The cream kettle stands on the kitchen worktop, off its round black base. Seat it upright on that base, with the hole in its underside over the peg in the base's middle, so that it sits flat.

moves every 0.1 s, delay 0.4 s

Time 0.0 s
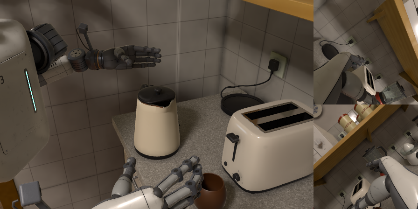C530 R499588348539499592588473462096t515488623i521606624m504606625r487607622l472604602e399593284 L489585464571490430430498429096t515512623i521394624m504394625r487393622l472396602e378606451

hold
Lt507496501i500497499m500499500
Lt537474501i501491496m500491499r500496499
Lt558443487i503475486m500478495r499487495l497496497
Lt551418467i505469479m500461482r497472485l494491493
Lt512411453i505470475m500464479r495469480l490484486
Lt487436462m501480487l491484485
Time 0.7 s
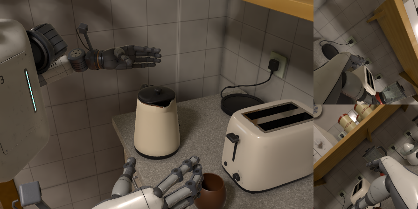C530 R499588348539499592588473462096t515488623i521606624m504606625r487607622l472604602e399593284 L489585464571490430430498429096t516511623i521394624m504394625r487393622l472396602e378606451

Lt480466479i501496495m501493493r498491492l494492492
Lt490489493i500501501m500500499l497497496
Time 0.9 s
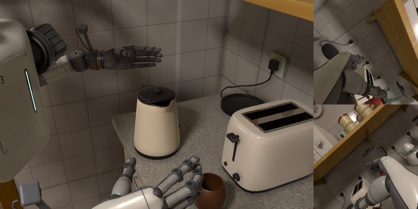C530 R499588348539499592588473462096t515488623i521606624m504606625r487607622l472604602e399593284 L488585464571490430430498429090t550490624i522386621m504384624r487388620l471395602e378606451

Lt495498500i499519511m500510507r500505504l499500500
Lt501502502i497541511m500535515r502523513l501508504
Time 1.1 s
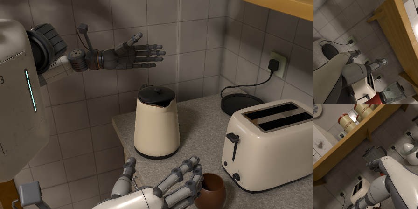C530 R499588348539499592588473462096t515488623i521606624m504606625r487607622l472604602e399593284 L488585464571490430430498429047t576419588i526361602m504352608r484363605l465386595e378606451

Lt501503503i497552502m500551509r503546512l504527508
Lt505504502i498539492m500547500r503551503l506542502
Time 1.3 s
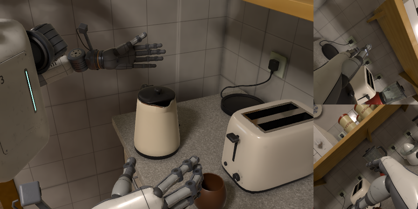C530 R499588348539499592588473462096t515488623i521606624m504606625r487607622l472604602e399593284 L488585464571490430430498429031t564401577i526359600m504350606r483358601l462381591e378606451

Lt504503501m500532492r502538494l505536496
Li500506496
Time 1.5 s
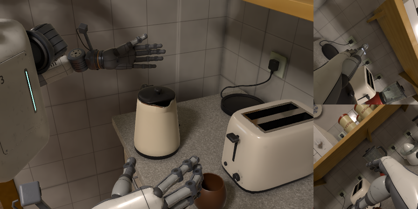C530 R499588348539499592588473462096t515488623i521606624m504606625r487607622l472604602e399593284 L489585464571490430430498429020t560399576i526371610m504356609r483361603l461383592e378606451

Lt501502501
Lm500502499r500503497l501504497
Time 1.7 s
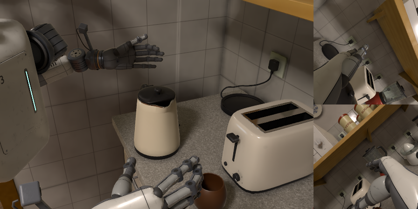C530 R499588348539499592588473462096t515488623i521606624m504606625r487607622l472604602e399593284 L489585464571490430430498429000t561401578i523408611m504393619r485393615l464401600e378606451

L501501502500502500500t500501501
L501502504500504499500l500502498
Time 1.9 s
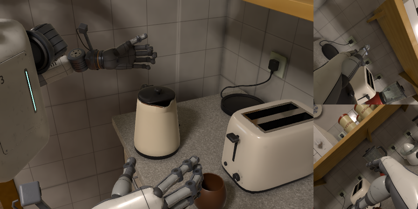C530 R499588348539499592588473462096t515488623i521606624m504606625r487607622l472604602e399593284 L488585464571490430430498429000t563402578i523418606m504409614r486414610l467423596e378606451

L503504509499508498500
L505506514499513498500
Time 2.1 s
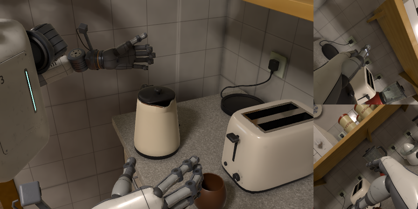C530 R499588348539499592588473462096t515488623i521606624m504606625r487607622l472604602e399593284 L488585464571490430430498429000t564404579i523419605m505415611r486420608l468429594e378606451

L506508517500516498500
L506508518500517497500
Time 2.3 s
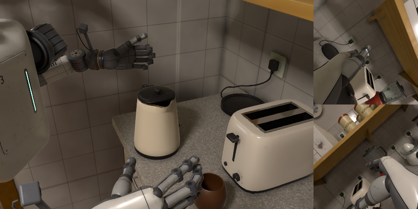C530 R499588348539499592588473462096t515488623i521606624m504606625r487607622l472604602e399593284 L489585464570491429429498430000t564404579i523419605m505415611r486421606l469431592e379606452

L507508518499518497500
L507508517499518497500
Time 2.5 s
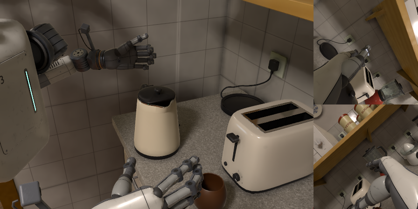C530 R499588348539499592588473462096t515488623i521606624m504606625r487607622l472604602e399593284 L489587466564489424423499436000t564404579i523419605m505416611r486421605l469431591e384610457

L507509517499517497500
L507509518499518497500
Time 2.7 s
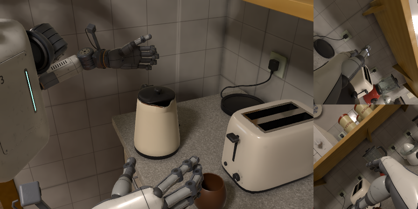C530 R499588348539499592588473462096t515488623i521606624m504606625r487607622l472604602e399593284 L490589470553488416416500446000t564404579i523419605m505416611r486421605l469431591e391612463

L508509517500518497500
L508509517500517497500
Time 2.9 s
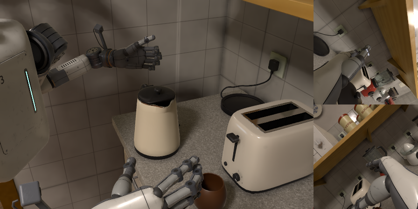C530 R499588348539499592588473462096t515488623i521606624m504606625r487607622l472604602e399593284 L491590473544486411410502455000t564404579i523419605m505416611r486421605l469431591e394613467

L507509516499517497500
L507509515499517497500
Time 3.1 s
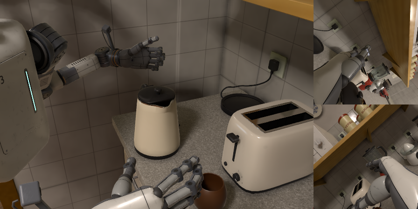C530 R499588348539499592588473462096t515488623i521606624m504606625r487607622l472604602e399593284 L492592476531485406405503468000t564404579i523419605m505416611r486421605l469431591e402613473

L506507513500514498500
L504505509500509499500
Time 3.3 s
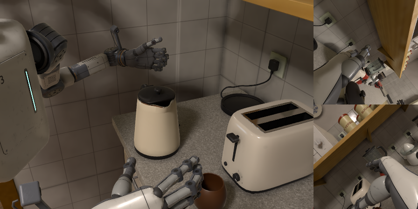C530 R499588348539499592588473462096t515488623i521606624m504606625r487607622l472604602e399593284 L494594481514484402401506484000t564404579i523419605m505416611r486421605l469431591e415610482

L501503504500505499500
L500501502
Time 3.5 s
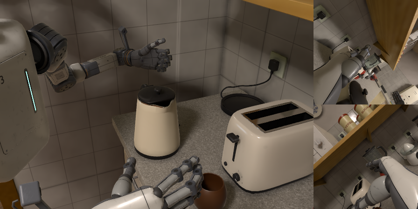C530 R499588348539499592588473462096t515488623i521606624m504606625r487607622l472604602e399593284 L495596484501483402400509498000t564404579i523419605m505416611r486421605l469431591e424607486

hold
hold
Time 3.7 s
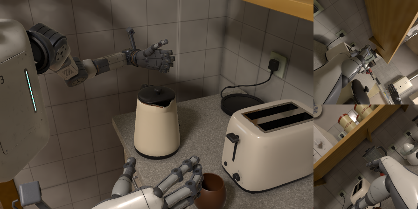C530 R499588348539499592588473462096t515488623i521606624m504606625r487607622l472604602e399593284 L496597487491483402401510507000t564404579i523419605m505416611r486421605l469431591e431604488

hold
L500501500
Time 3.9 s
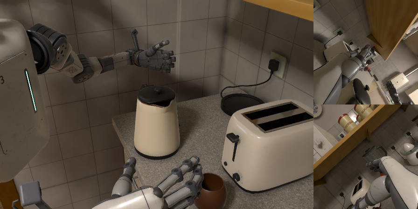C530 R499588348539499592588473462096t515488623i521606624m504606625r487607622l472604602e399593284 L496598488488483402401511510000t564404579i523419605m505416611r486421605l469431591e433604489

R500499500e500502500 L500503500e498502501
Re500505499 L500506500e498505501
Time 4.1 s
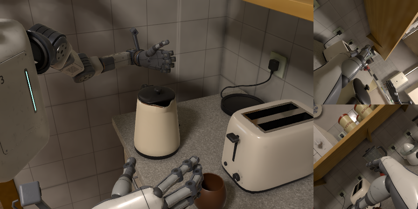C530 R499588348539499592588473462096t515488623i521606624m504606625r487607622l472604602e399593284 L496598488488483402401511510000t564404579i523419605m505416611r486421605l469431591e433604489

Re500508499 L500509500e499509501
Re500510499 L500511500e499511500
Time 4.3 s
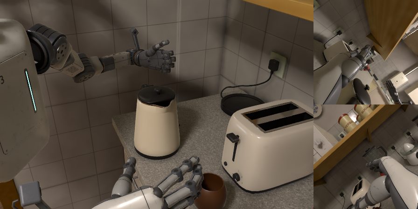C530 R499588348539499592588473462096t515488623i521606624m504606625r487607622l472604602e399593284 L496598488488483402401511510000t564404579i523419605m505416611r486421605l469431591e433604489

Re500513500 L500514500e500514500
Re500515500 L500516500e500516500
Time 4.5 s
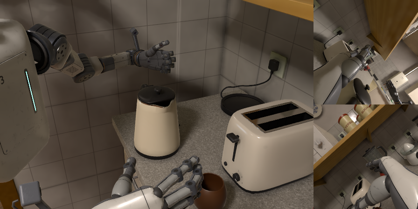C530 R499588348539499592588473462096t515488623i521606624m504606625r487607622l472604602e399594284 L496599488488483402401511510000t564404579i523419605m505416611r486421605l469431591e432605489

Re501517500 L500518500e500518500
Re501519500 L500519500e500520500
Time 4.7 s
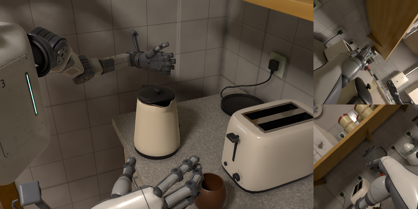C530 R499588348539499592588473462096t515488623i521606624m504606625r487607622l472604602e399595284 L496600488488483402401511510000t564404579i523419605m505416611r486421605l469431591e432606489

Re502520500 L500520500e500521500
Re503521500 L500521500e500521500
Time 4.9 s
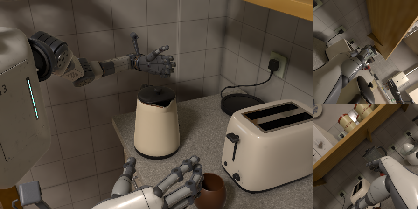C530 R499588348539499592588473462096t515488623i521606624m504606625r487607622l472604602e399598284 L496603488488483402401510510000t564404579i523419605m505416611r486421605l469431591e432609489

Re504522500 L500521500e500520500
R500500500e504522500 L500520500e500520500
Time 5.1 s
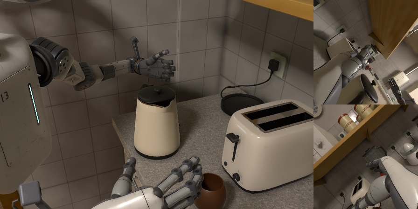C530 R499588348539499592588473462096t515488623i521606624m504606625r487607622l472604602e400604284 L496608488488483402401510510000t564404579i523419605m505416611r486421605l469431591e432615489

Re505521500 L500520500e500520500
Re506520500 L500519500e499520500
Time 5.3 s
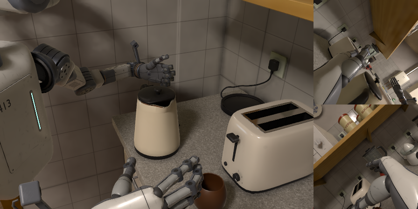C530 R499588348539499592588473462096t515488623i521606624m504606625r487607622l472604602e400608284 L496613488488483402401510510000t564404579i523419605m505416611r486421605l469431591e432620489

R500500500e506518500 L500517500e499518500
Re506515500 L500515500e500516500
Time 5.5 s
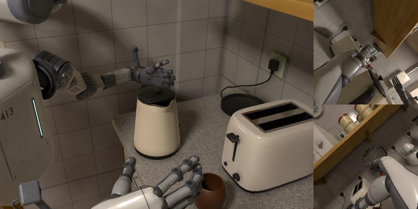C530 R499588348539499592588473462096t515488623i521606624m504606625r487607622l472604602e401611284 L496616488488483402401511510000t564404579i523419605m505416611r486421605l469431591e432622489

R500501500e505512500 L501513500e500513500
Re504509499 L500511500e500511500
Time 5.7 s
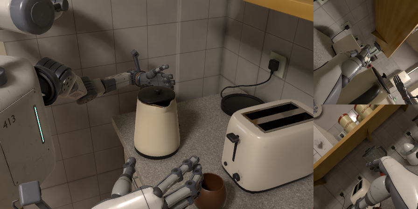C530 R499588348539499592588473462096t515488623i521606624m504606625r487607622l472604602e403618284 L496622488488483402401511510000t564404579i523419605m505416611r486421605l469431591e432628489

Re503507500 L500508500e500508500
L500505500e500505500
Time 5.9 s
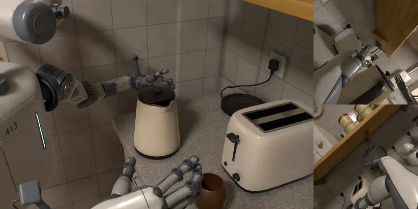C530 R499588348539499592588473462096t515488623i521606624m504606625r487607622l472604602e403619284 L496625488488483402401511510000t564404579i523419605m505416611r486421605l469431591e432630489

hold
hold
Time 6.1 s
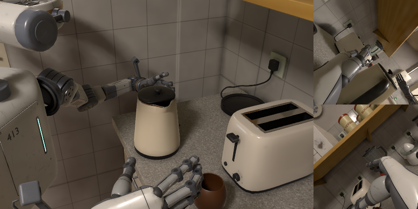C530 R499588348539499592588473462096t515488623i521606624m504606625r487607622l472604602e405623283 L496628488488483402401511510000t564404579i523419605m505416611r486421605l469431591e432635489

hold
L495501498
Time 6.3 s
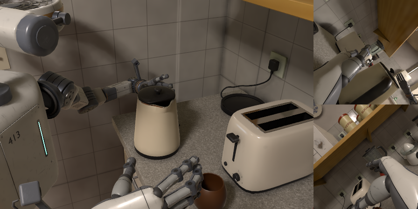C530 R499588348539499592588473462096t515488623i521606624m504606625r487607622l472604602e405624283 L496630488488483402401511510000t564404579i523419605m505416611r486421605l469431591e432635489

R500501500 L489501495
L484501493
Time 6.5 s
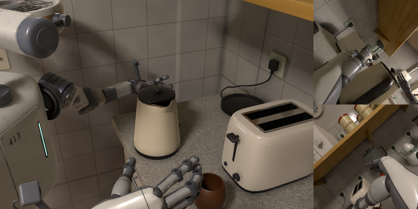C530 R499588348539499592588473462096t515488623i521606624m504606625r487607622l472604602e405624283 L496630488488483402401511510000t564404579i523419605m505416611r486421605l469431591e432636489

L481501491500500501500
L484500488
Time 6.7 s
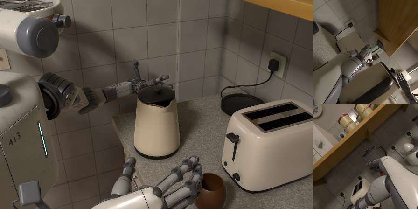C530 R499588348539499592588473462096t515488623i521606624m504606625r487607622l472604602e405624283 L496630488488483402401511510000t564404579i523419605m505416611r486421605l469431591e432636489

L488499487
L490499488
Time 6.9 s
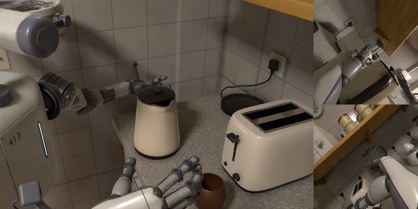C530 R499588348539499592588473462096t515488623i521606624m504606625r487607622l472604602e405624283 L493630487488483402401511510000t564404579i523419605m505416611r486421605l469431591e430637489

L491499489
L491499491
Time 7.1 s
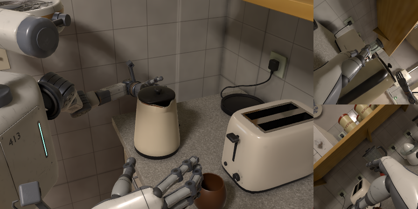C530 R499588348539499592588473462096t515488623i521606624m504606625r487607622l472604602e405624283 L488630484489483402401510510000t564404579i523419605m505416611r486421605l469431591e422639486

L490500494
L490501497
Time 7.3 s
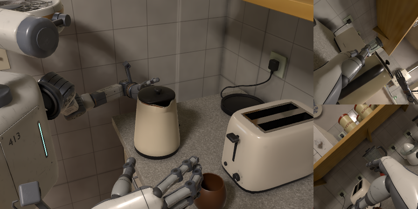C530 R499588348539499592588473462096t515488623i521606624m504606625r487607622l472604602e405624283 L486630481489483402401510510000t564404579i523419605m505416611r486421605l469431591e419641485

L490501499
L492501501
